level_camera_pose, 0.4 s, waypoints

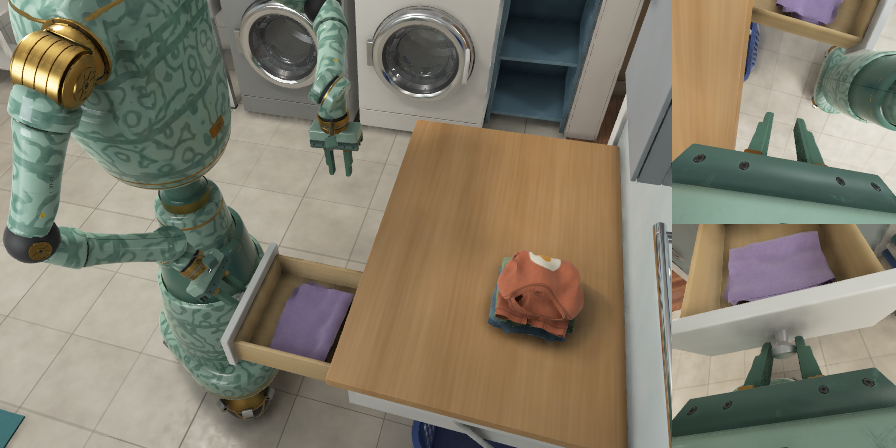R -290 1073 772, 67 71 -20, -28 0 -96, 31. L -46 881 994, 5 100 -7, -96 7 28, 30. Base. Camera 1790, -5 73 68, 100 6 0
R427768443567571480472500404031 L489720498505600493404507528030 B500500500

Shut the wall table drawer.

R465768431568571481472500404000
